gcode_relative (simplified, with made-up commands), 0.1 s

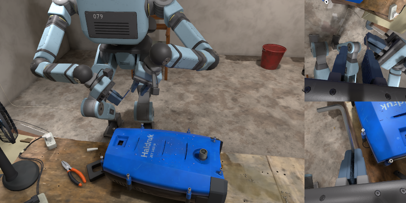R 628 144 234, 14 81 -58, 99 -17 0, 3. L 638 233 300, -8 -49 -87, 19 -86 47, 28. Camera 1342 374 742, -81 -10 -57, -12 99 -1

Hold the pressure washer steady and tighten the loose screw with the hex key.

T1 G91 G1 X0.4 Y2.3 Z-0.3 A0.0 B0.0 C0.0 S0.0
T2 G91 G1 X-2.6 Y-2.1 Z6.9 A-1.5 B-2.8 C-5.1 S28.2
